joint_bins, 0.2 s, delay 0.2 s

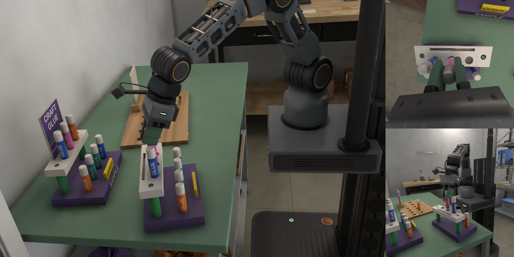R joints -45 25 89 -12 45 28, 473 376 207, 37 16 -91, 40 -91 0, 20. Torso joints 465. Base. Camera 197 1151 678, 18 -85 -49, -98 -15 -10

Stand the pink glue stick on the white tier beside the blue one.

128 129 130 128 125 128 46 128 128 128 128
